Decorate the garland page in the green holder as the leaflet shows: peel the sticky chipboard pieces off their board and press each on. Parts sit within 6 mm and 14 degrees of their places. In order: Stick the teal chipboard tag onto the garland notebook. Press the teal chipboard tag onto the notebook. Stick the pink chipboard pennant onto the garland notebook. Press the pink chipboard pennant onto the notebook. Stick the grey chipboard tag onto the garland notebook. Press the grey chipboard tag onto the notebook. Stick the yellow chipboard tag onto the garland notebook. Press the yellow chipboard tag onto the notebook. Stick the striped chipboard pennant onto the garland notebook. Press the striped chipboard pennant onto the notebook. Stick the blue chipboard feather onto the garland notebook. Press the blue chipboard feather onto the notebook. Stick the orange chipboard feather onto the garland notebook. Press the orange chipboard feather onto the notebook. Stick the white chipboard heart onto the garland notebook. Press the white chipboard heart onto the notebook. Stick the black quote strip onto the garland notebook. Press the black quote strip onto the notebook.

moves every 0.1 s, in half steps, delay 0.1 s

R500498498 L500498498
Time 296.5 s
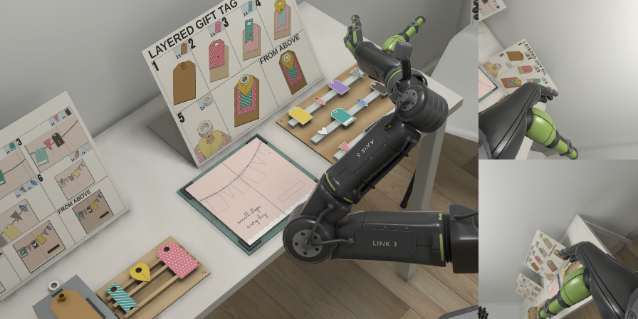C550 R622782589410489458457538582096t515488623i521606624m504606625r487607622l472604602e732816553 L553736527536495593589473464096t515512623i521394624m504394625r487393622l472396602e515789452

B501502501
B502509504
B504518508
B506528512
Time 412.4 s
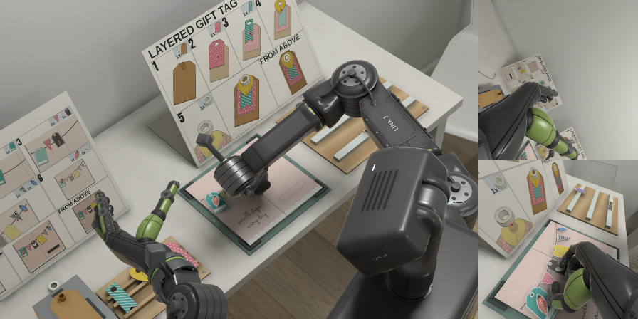C550 R478847523463592516568515572016t518525606i517569607m506544574r490541566l479540559e542777528 L448736434504495600596473495096t515512623i521394624m504394625r487393622l472396602e437789350

hold
R500510498498500500500i499501502
Ri499501503
hold
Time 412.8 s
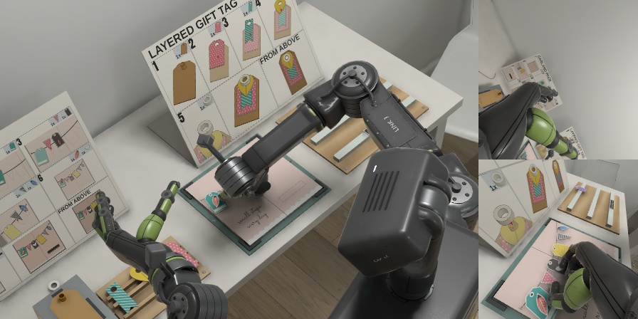C550 R478848523463591516568515572015t518525606i518568605m506544574r490540566l478539560e542777528 L448736434504495600596473495096t515512623i521394624m504394625r487393622l472396602e437789350

R504500498i499502504
R510484501
R523464510i499502503
R540446520i500501500
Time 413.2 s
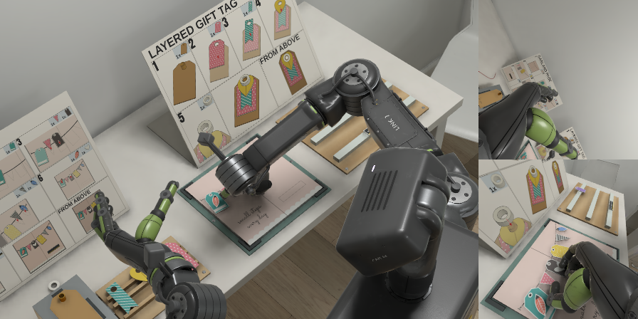C550 R479845523463592515567515572016t518525606i517569609m506544574r490540566l478539560e543777528 L448736434504495600596473495096t515512623i521394624m504394625r487393622l472396602e437789350

R559450529502500500500i500499498
R572464537504502500500
R580478543504504500500
R585490544506504497500
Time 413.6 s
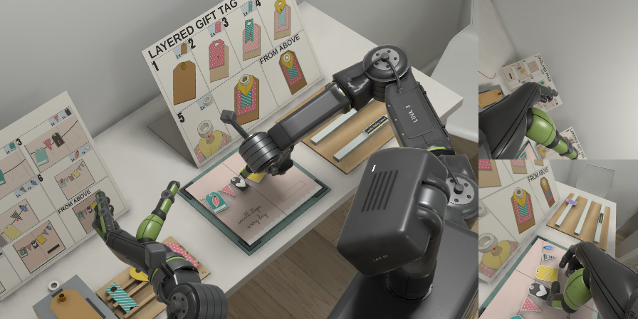C550 R492836530463591517568514572016t518525606i517569608m506544574r490540566l478539560e557772532 L449736434504495600596473495096t515512623i521394624m504394625r487393622l472396602e437789350

R585498544508504497500
R582500542
R584498542506502497500
R584498542508504497500
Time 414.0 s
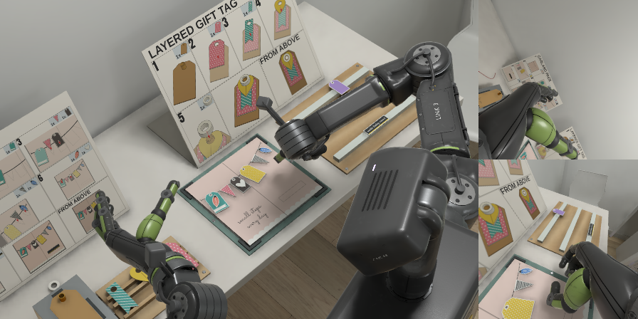C550 R511836540465591521570510571016t518525606i517569608m506544574r490540566l478539560e577773535 L448736434504495600596473495096t515512623i521394624m504394625r487393622l472396602e437789350

R584498542508504499500
R582498542508504499500
R584498542508504497500
R584498542508504497500
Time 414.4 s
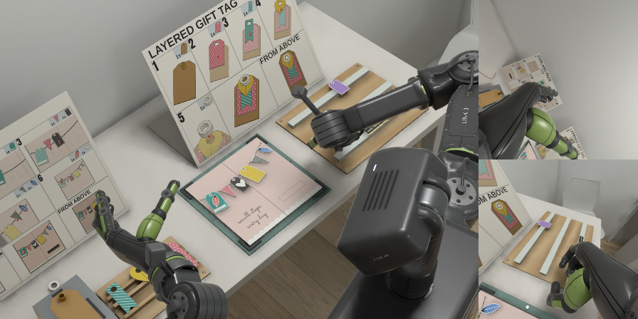C550 R530836550466590527572506570016t518525606i517569608m506544574r490540566l478539560e598776531 L449736434504495600596473495096t515512623i521394624m504394625r487393622l472396602e437789350

R582500542506502497500
R582502542506502497500
R578504541506504499500
R568508536504502500500e558522454
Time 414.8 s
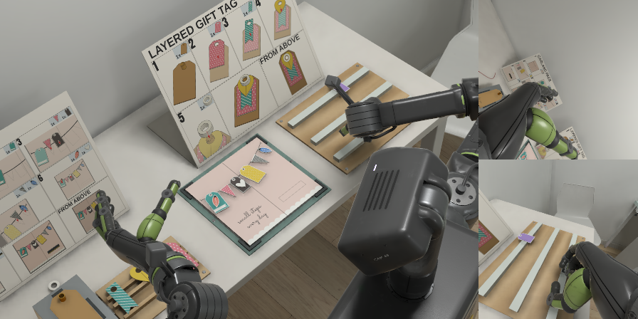C550 R549836560469589532573501568016t518525606i517569608m506544574r490540566l478539560e617780522 L449736434504495600596473495096t515512623i521394624m504394625r487393622l472396602e437789350

R555510529
R544510522502500500500
R529508513
R511502505
